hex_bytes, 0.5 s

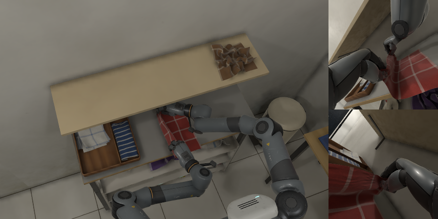R 18 1421 767, -62 76 21, -72 -65 24, 0, tips 16 44 121, 24 55 124, 6 53 124, -13 49 121. L 94 1423 580, -35 80 49, 45 60 -66, 0, tips 17 -43 122, 24 -56 125, 6 -54 124, -13 -50 121. Base. Camera 1501, 2 88 48, 100 -3 0

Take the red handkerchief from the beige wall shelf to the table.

69766076694886A798FFF8008008008008008008008008008008008009FA8BB8347157F67FBFFA800800800800800800800800800800800800800800800
